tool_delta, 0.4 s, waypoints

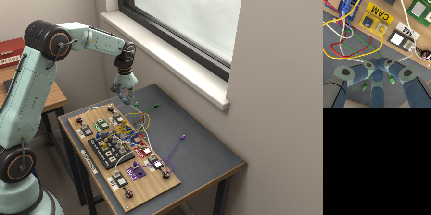R -147 790 1073, 0 100 0, -55 0 84, 0, tips 0 -5 148, 5 4 149, -6 4 149. Base. Camera 934, 0 61 79, 100 0 0

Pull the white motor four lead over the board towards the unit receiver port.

R508501500500500501510t500514492i481488487m518489487 B501500500
